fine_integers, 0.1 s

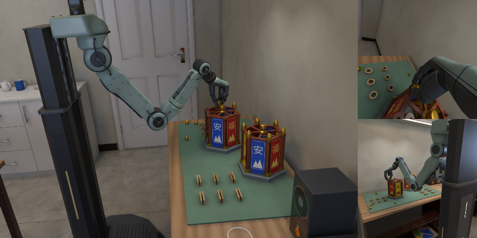R 648 217 234, 5 4 -100, 81 59 6, 11, tips 20 41 147, 31 70 149, 8 72 149, -14 52 67. Base. Camera 394 -1309 774, 2 93 -38, 100 -5 -7
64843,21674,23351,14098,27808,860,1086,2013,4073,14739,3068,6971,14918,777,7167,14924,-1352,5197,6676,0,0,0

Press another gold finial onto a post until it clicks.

64831,21692,23438,14093,27806,868,58,2299,7262,13347,2761,5475,14328,670,5471,14128,-1354,5199,6662,-1,0,7
